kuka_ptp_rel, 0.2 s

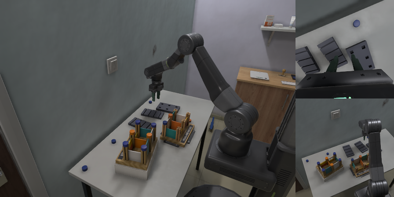R joints 18 55 66 0 60 -3, 617 -252 105, -1 0 -100, -27 -96 0, 41. Torso joints 463. Base. Camera 121 838 747, 41 -78 -47, -89 -46 1

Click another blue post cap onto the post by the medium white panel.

PTP_REL {A1 1.63, A2 5.75, A3 -10.14, A4 0.01, A5 4.38, A6 -1.64}
